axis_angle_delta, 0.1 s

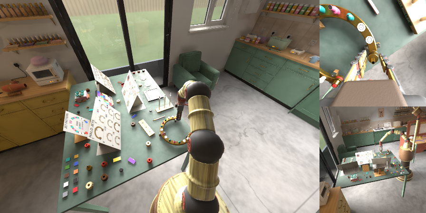R 640 -310 71, 0 0 -100, 82 -58 0, 43. Base. Camera 54 154 950, 64 -28 -72, -41 -91 0

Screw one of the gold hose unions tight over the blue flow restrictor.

position: 0.0 -0.1 0.0; rotation: 0.00 -0.01 1.00 27.5
base: 0.0 0.0 0.0
